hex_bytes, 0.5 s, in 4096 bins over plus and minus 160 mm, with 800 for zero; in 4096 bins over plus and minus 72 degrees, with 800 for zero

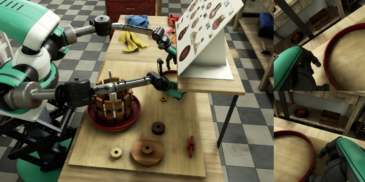R 186 785 883, 5 87 50, 99 0 -11, 28, tips 15 17 125, 15 77 126, 6 43 74, -10 40 66, -21 39 60. L 209 785 1093, -2 99 -10, -99 0 10, 28, tips 15 -17 124, 15 -77 125, 6 -43 74, -10 -40 66, -22 -39 59. Base. Camera 826, -1 66 75, 100 1 0

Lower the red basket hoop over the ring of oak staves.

8467FF8A4800800800B62800800800800800800800800800800800800800800800882804881800800800B5D800800800800800800800800800800800800800800800800800800
